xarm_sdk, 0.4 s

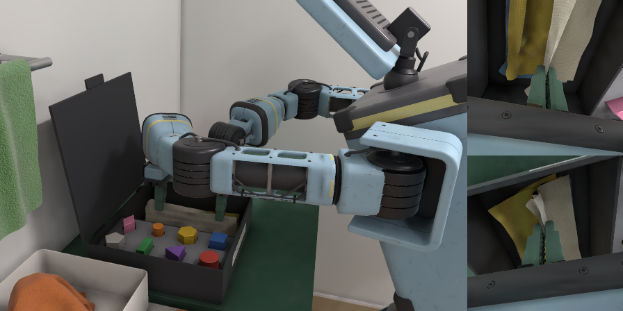R 458 146 64, -3 11 -99, -31 94 11, 4. L 617 194 62, -3 10 -99, -31 94 11, 2. Base. Camera -6 925 629, 45 -80 -40, -86 -51 6
right.set_servo_cartesian([458.3, 146.1, 63.9, 173.7, 0.4, -162.0])
right.set_gripper_position(30)
left.set_servo_cartesian([616.7, 194.3, 61.6, 173.7, 0.0, -161.8])
left.set_gripper_position(19)
base.move(0.0, 0.0, 0.0)

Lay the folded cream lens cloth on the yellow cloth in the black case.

right.set_servo_cartesian([464.6, 125.5, 46.3, 177.7, 0.2, -162.0])
right.set_gripper_position(0)
left.set_servo_cartesian([623.4, 174.2, 43.9, 177.8, 0.0, -161.8])
left.set_gripper_position(29)
